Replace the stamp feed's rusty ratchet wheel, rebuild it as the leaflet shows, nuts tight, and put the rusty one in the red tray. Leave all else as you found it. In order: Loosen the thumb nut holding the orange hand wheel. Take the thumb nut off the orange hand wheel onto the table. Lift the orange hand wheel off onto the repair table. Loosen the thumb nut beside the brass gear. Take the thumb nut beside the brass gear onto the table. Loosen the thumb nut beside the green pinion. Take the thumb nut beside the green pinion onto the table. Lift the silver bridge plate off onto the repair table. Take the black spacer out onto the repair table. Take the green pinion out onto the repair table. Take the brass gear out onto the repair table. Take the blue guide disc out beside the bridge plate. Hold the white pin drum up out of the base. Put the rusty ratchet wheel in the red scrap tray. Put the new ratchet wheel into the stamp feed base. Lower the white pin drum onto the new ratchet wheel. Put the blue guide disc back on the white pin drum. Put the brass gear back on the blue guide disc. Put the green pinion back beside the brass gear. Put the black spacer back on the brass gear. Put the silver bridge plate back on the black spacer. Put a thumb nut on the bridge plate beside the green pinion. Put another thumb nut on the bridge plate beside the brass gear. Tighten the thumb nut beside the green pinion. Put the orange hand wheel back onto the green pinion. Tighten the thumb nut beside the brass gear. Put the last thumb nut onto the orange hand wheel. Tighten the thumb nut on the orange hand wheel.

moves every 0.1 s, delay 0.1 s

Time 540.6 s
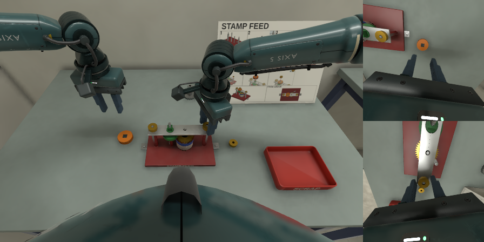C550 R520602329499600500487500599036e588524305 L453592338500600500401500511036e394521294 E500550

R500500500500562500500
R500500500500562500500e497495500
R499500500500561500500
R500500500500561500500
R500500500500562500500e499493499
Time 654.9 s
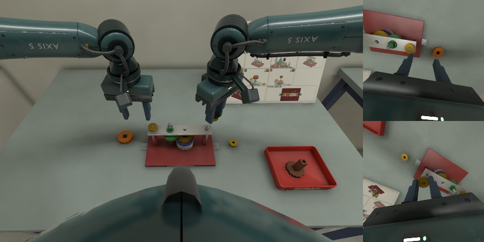C550 R522591329499600499428499430026e592523303 L469595333500600500401500486056e403526301 E500550

L478516506500440500505e489503493
L478520507500440500500
L478524507500441500505
R500500500 L478535506500443500500
L481541506501449500500
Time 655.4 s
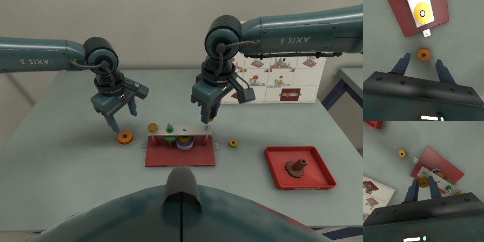C550 R521591329499600499430499429026e591523304 L458607337500600500465500406066e397531298 E500550

L487540503501465501500e500515501
L493532501500482500500
L498518500500494500500
hold
hold
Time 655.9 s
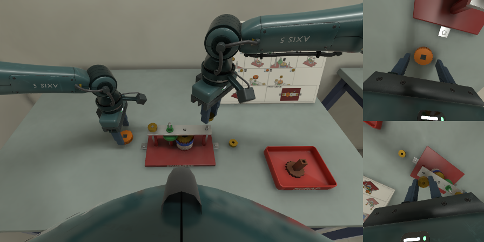C550 R521591329499600499430499429026e591523304 L454620338500600500499500400066e397536298 E500550

hold
R500506500 L500506501
R500513500501500499500 L500513501
R500517500 L500516500
R500515500 L500514500
R500511500 L500508500
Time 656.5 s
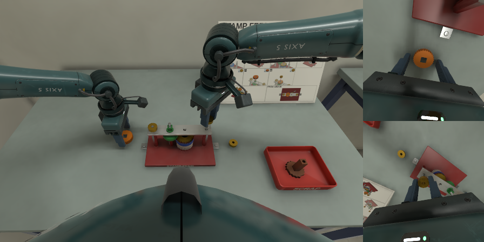C550 R521596329500600500430500429026e590526305 L454625338500600500498500400066e398539299 E500550

R500507500
R500506500
R500507500e498501501
R500508500e498501501
R500507500e498501501
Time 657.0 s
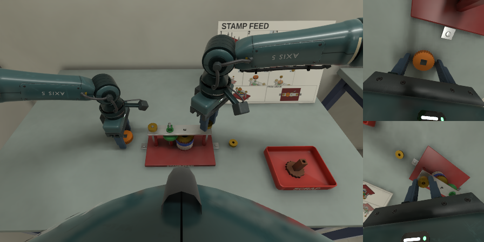C550 R521600329500600500430500429026e590527305 L454627338500600500498500400066e398540299 E500550

R500505500
hold
hold
R500501500500522500500 L500500500500500500474
R500501500500545500500
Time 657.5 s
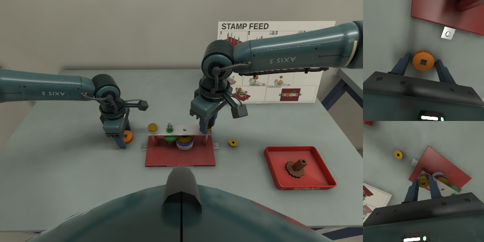C550 R521602329500600500428500430026e589528305 L454627338500600500498500400066e398540299 E500550

R500501500500558500500
R500501500501561501500e501496499
R500501500501562501500
R500501500500562500500
R500501500500562500500e499496500
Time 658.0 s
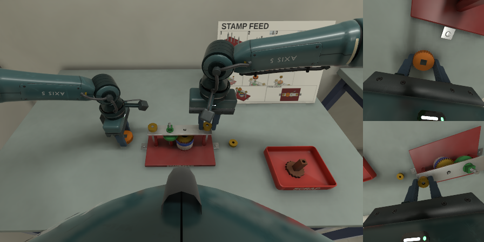C550 R521602329500600500404500528026e589526305 L454627338500600500498500400050e398540299 E500550

R500501500500562501500
R500501500500562501500
R500501500500561500500e498496500 L500498500
R500501500501562500500 L501488500
R500501500501562500500 L503475500
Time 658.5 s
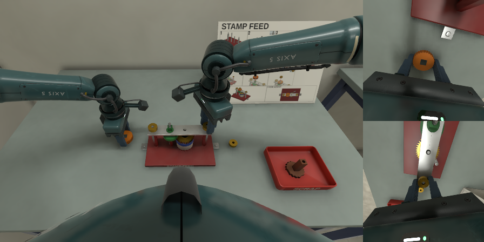C550 R521602329500600500483500599026e588524305 L454626338500600500498500400050e398539299 E500550

R500501500501562500500e497494500 L508460499500499500500
R500501500501562500500 L512449498
R500501500501562500500 L515443497500499500500
R500501500501561500500e498494499 L516445497e504473500
R500501500501561500500 L513457497e505477500
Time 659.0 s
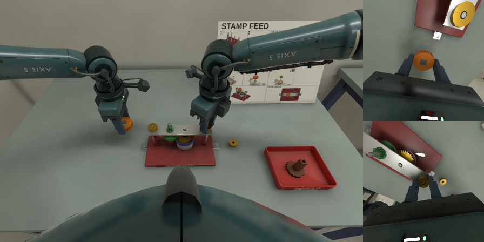C550 R521602329500600500575500566026e588522305 L458605337500600501499501400050e397530298 E500550

R501501500501562500500 L509470498
R501501500500562500500 L505485499
R501501500500562500500e498493499
R501501500500562500500
R501501500500562500500
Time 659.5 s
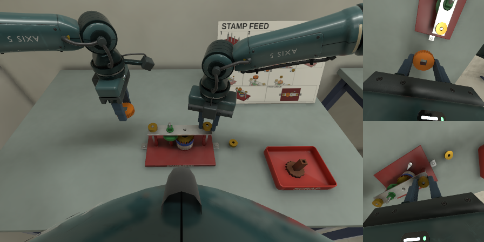C550 R521602329500600500588500453026e586518305 L463591336500600500499500400050e399523298 E500550

R501501500501560500500
R501501500500553500510e495491499
R501501500500533500500
R501501500500509500500
R499500500501478500500
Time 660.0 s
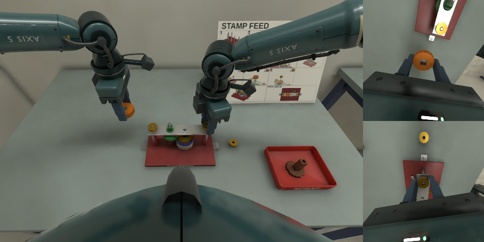C550 R521602329500600500525500403036e585515305 L463591336500600500499500400050e399523298 E500550

R499500500500454500500
R500500500500442500500
R500499500500439500500
R500500500500438500500
R500500500500438500500
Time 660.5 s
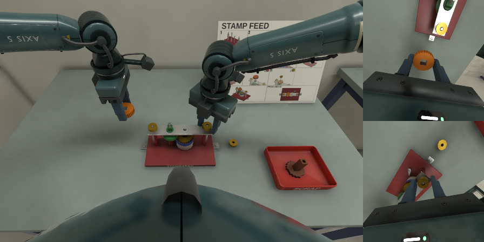C550 R521602329500600500590500456036e587519305 L463591336500600500499500400050e399523298 E500550

R500500500500438500500e500504501
R500500500500438500500
R500500500500438499500
R500500500500438500500
R500500500500438500500
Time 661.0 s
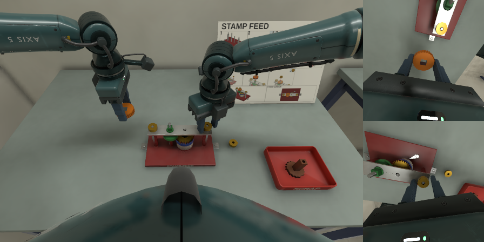C550 R521602329500600500579500562036e588523305 L463591336500600500499500400050e399523298 E500550

R500500500500439500500e501503500
R499500500500439500500
R499500500500438500500
R500500500500438499500
R501500500500439499500
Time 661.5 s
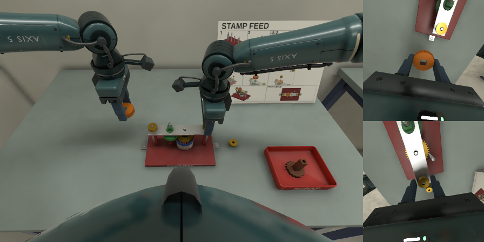C550 R521602329499600500479500598036e589525305 L463591336500600500499500400050e399523298 E500550

R500500500499439500500e501502500
R500501500499438500500
R500500500500438500500
R500500500500438500500
R500500500500438499500
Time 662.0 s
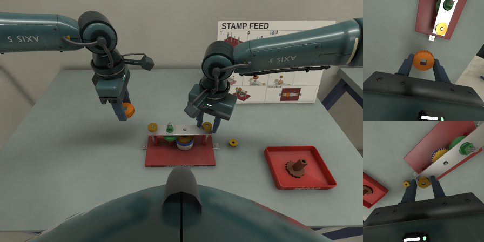C550 R521602329499600500403499525036e590527305 L463591336500600500499500400050e399523298 E500550

R500500500500438499500e501501500
R500500500500439500500
R500500500500444500480
R500500500500464500500
R500500500500486500500
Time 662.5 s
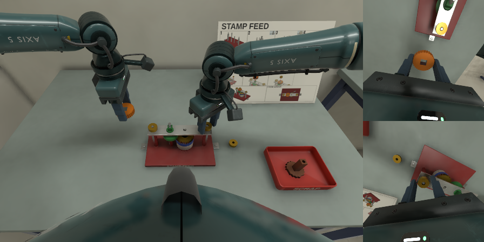C550 R521602329499600500430500428029e590529305 L463591336500600500499500400050e399523298 E500550

hold
hold
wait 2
R500500500500524500500e499496500
R500500500500548500500
R500500500500560500500
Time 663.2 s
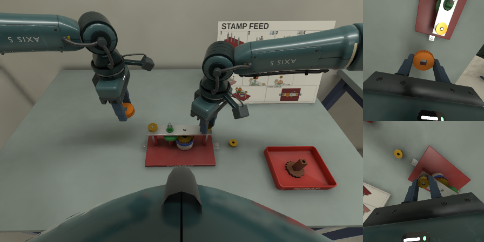C550 R521602329500600500419500441026e590528305 L463591336500600500499500400050e399523298 E500550

R500500500500561500500e499497500
R500500500500562500500
R500500500500562500500
R500500500500562501500e498496500
R500500500501562501500
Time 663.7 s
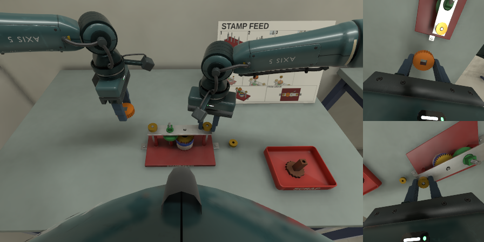C550 R521602329500600500411500546026e589526305 L463591336500600500499500400050e399523298 E500550

R500500500501562500500
R501500500501562500500e498495500
R501500500501562501500
R501500500501562500500
R501500500501561500500e497495500
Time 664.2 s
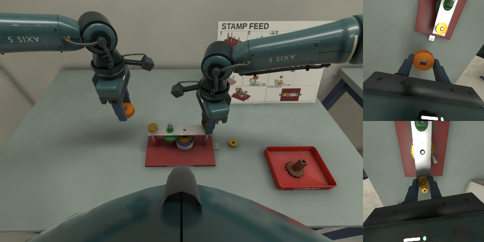C550 R521603329499600500503500600026e588525305 L463592336500600500499500400050e399523298 E500550

R501500500500562500500
R501500499500562500500
R501500499501562500500e496493500
R501500499500561500500
R501500499500561500500
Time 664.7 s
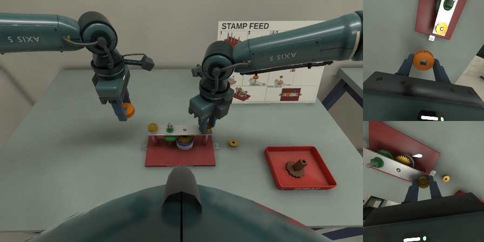C550 R521603329499600500591500541026e587521305 L463591336500600500499500400050e399523298 E500550

R501500499500562500500
R500500499500562500500e497491499
R500500499500561500500
R500500499500561500500
R500500499500561500500
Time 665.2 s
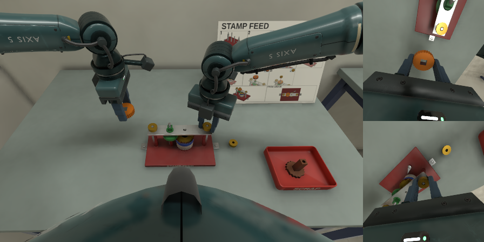C550 R521603329500600500584500445026e586519305 L463591336500600500499500400050e399523298 E500550

R500500499500557500510
R500500499501536500500e497493499
R500500500501510500500
R500500500500478500500
R500500500499454500500
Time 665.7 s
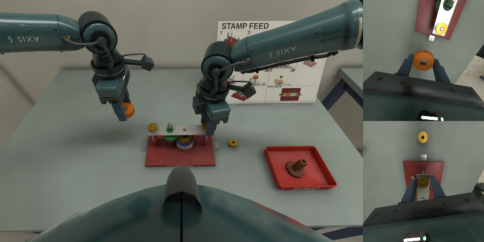C550 R521603329500600500528500404036e585517305 L463591336500600500499500400050e399523298 E500550

R500500500500442500500
R500500501500439500500
R500500500500438500500e503504500
R500500500500438500500
R500500500500438500500
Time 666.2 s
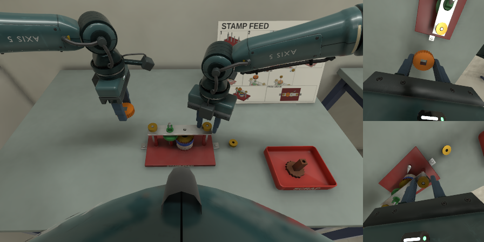C550 R521603329500600500597500477036e587520305 L463591336500600500499500400050e399523298 E500550

R500500500500438499500
R500500500500438499500
R500500500500438500500
R500500500499439500500e502503500
R500500500499438500500
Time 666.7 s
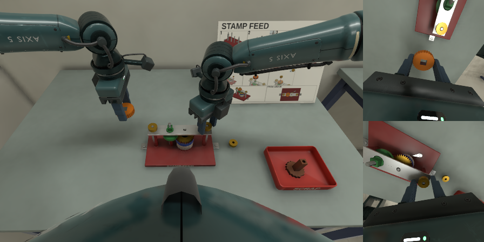C550 R521603329500600500563500578036e588523305 L463591336500600500499500400050e399523298 E500550

R500500500500438500500
R500500500500439500500
R500500500500439500500
R500500500500438500500e500501500
R500500500500438500500
